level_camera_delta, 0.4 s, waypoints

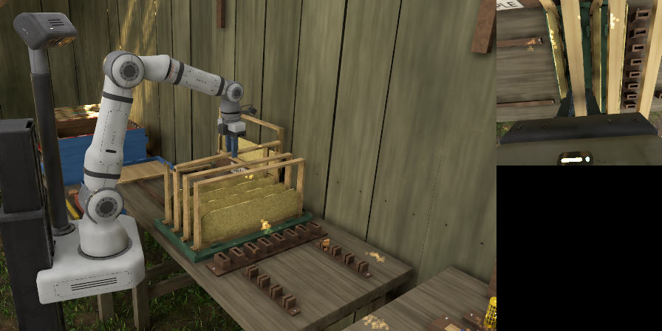R -42 480 1431, 4 100 2, 59 0 -80, 22. Base. Camera 748, 1 34 94, 100 -3 0

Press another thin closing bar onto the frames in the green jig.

R496510498500500500478 B500500500
